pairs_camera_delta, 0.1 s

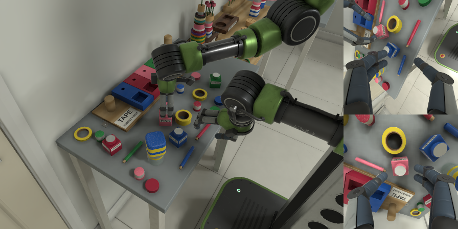R -19 -28 866, -3 69 72, 4 73 -69, 55, tips 0 -37 145, 12 35 147, -12 35 147. L 112 43 764, -43 23 87, 81 53 26, 56, tips 0 37 146, 12 -36 147, -12 -36 147. Base. Camera 689, 3 -69 -72

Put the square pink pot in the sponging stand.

R: position x=-1 y=+4 z=+4 rotation rx=+0.0 ry=+0.2 rz=+0.2 grip=+1 thumb thumb_x=+0 thumb_y=+0 thumb_z=+0 index index_x=+0 index_y=+0 index_z=+0 middle middle_x=+0 middle_y=+0 middle_z=+0 | L: position x=+0 y=+0 z=+0 grip=+1 thumb thumb_x=+0 thumb_y=+0 thumb_z=+0 index index_x=+0 index_y=-1 index_z=+0 middle middle_x=+0 middle_y=-1 middle_z=+0 | base forward=+0 left=+0 turn_left=+0.0
